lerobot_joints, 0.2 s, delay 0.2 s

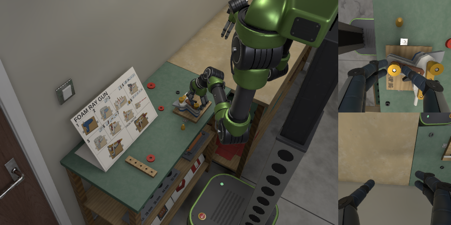R joints 27 -4 128 -33 -86 -127, 421 -459 298, 23 -11 -97, -7 99 -13, 86, tips 0 -52 145, 12 52 147, -12 51 146. L joints -51 -5 97 -30 -66 -127, 369 -53 91, -2 1 -100, 100 -6 -2, 30, tips 0 24 145, 12 -23 147, -12 -23 147. Torso joints 828. Base. Camera -116 1025 1281, 35 -59 -73, -84 -54 3
{"right_j1.pos": 27.0, "right_j2.pos": -3.8, "right_j3.pos": 128.1, "right_j4.pos": -32.5, "right_j5.pos": -86.3, "right_j6.pos": -126.6, "right_grip.pos": 69, "right_thumb_x.pos": 0.0, "right_thumb_y.pos": -52.3, "right_thumb_z.pos": 145.1, "right_index_x.pos": 11.5, "right_index_y.pos": 51.6, "right_index_z.pos": 146.7, "right_middle_x.pos": -11.5, "right_middle_y.pos": 50.9, "right_middle_z.pos": 146.5, "left_j1.pos": -50.6, "left_j2.pos": -4.8, "left_j3.pos": 96.7, "left_j4.pos": -30.2, "left_j5.pos": -66.4, "left_j6.pos": -127.2, "left_grip.pos": 24, "left_thumb_x.pos": 0.0, "left_thumb_y.pos": 23.8, "left_thumb_z.pos": 145.3, "left_index_x.pos": 11.5, "left_index_y.pos": -22.9, "left_index_z.pos": 146.8, "left_middle_x.pos": -11.5, "left_middle_y.pos": -23.3, "left_middle_z.pos": 146.8, "t1.pos": 827.8, "forward.pos": 0.0, "left.pos": 0.0, "turn_left.pos": 0.0}

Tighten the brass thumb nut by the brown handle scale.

{"right_j1.pos": 27.0, "right_j2.pos": -3.8, "right_j3.pos": 128.2, "right_j4.pos": -32.5, "right_j5.pos": -86.3, "right_j6.pos": -126.6, "right_grip.pos": 69, "right_thumb_x.pos": 0.0, "right_thumb_y.pos": -51.8, "right_thumb_z.pos": 145.1, "right_index_x.pos": 11.5, "right_index_y.pos": 51.4, "right_index_z.pos": 146.7, "right_middle_x.pos": -11.5, "right_middle_y.pos": 50.5, "right_middle_z.pos": 146.5, "left_j1.pos": -52.9, "left_j2.pos": 3.5, "left_j3.pos": 87.7, "left_j4.pos": -38.6, "left_j5.pos": -98.0, "left_j6.pos": -82.0, "left_grip.pos": 25, "left_thumb_x.pos": 0.0, "left_thumb_y.pos": 24.9, "left_thumb_z.pos": 145.5, "left_index_x.pos": 11.5, "left_index_y.pos": -23.2, "left_index_z.pos": 147.0, "left_middle_x.pos": -11.5, "left_middle_y.pos": -23.3, "left_middle_z.pos": 147.0, "t1.pos": 827.8, "forward.pos": 0.1, "left.pos": 0.0, "turn_left.pos": 0.0}
